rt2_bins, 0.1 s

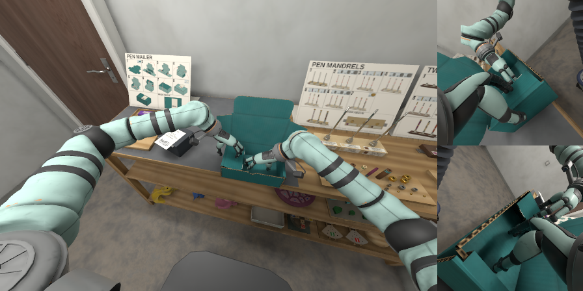R 496 -36 855, 16 4 -99, -8 100 3, 68, tips 9 0 106, 17 78 107, 3 83 106. L 497 85 910, 1 -5 -100, -5 100 -5, 52, tips 13 -7 104, 18 -69 105, 4 -75 105. Base. Camera 143 24 1354, 65 19 -74, 24 -97 -3

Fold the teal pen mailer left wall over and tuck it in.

0 128 128 128 128 128 128 26 128 127 128 128 129 128 128 128 128 128 127 126 129 128 128 118 128 128 128 128 129 128 128 129 128 128 128 128
